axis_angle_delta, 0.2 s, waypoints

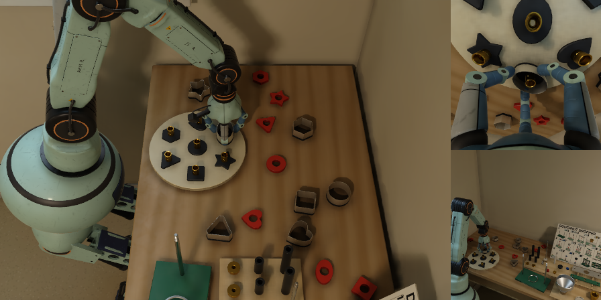R 332 53 838, 1 -1 -100, 0 100 -1, 44, tips 0 -29 145, 28 14 145, -27 14 145. Base. Camera 340 -857 1987, 0 60 -80, 100 0 0

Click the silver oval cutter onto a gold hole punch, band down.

position: 0.0 0.1 0.1; rotation: 0.31 0.89 0.33 0.1; gripper: 2.9; thumb: 0.0 1.7 -0.7; index: -2.4 -1.2 -1.1; middle: 2.4 -1.2 -1.2
base: 0.0 0.0 0.0
